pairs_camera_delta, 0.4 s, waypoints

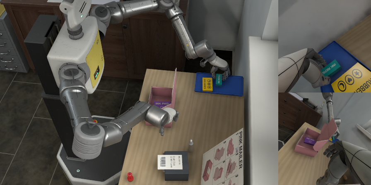R 127 154 1632, 6 65 76, 49 -68 54, 80, tips 11 3 134, 25 99 136, 7 99 135, -11 99 132. L 466 -88 2012, 6 65 76, -98 -11 17, 29, tips 15 -27 134, 25 -72 135, 7 -73 135, -11 -72 132. Base. Camera 2259, -6 -65 -76

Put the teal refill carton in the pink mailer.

R: position x=+0 y=+0 z=+0 grip=-1 thumb thumb_x=+0 thumb_y=+1 thumb_z=+0 index index_x=+1 index_y=+0 index_z=+0 middle middle_x=+0 middle_y=+0 middle_z=+0 ring ring_x=+0 ring_y=+0 ring_z=+0 | L: position x=-12 y=-55 z=-62 rotation rx=+0.1 ry=+1.2 rz=+1.0 grip=-15 thumb thumb_x=+0 thumb_y=-15 thumb_z=-3 index index_x=-1 index_y=+8 index_z=-2 middle middle_x=+0 middle_y=+3 middle_z=-1 ring ring_x=+0 ring_y=+3 ring_z=-1 | base forward=+0 left=+0 turn_left=+0.0
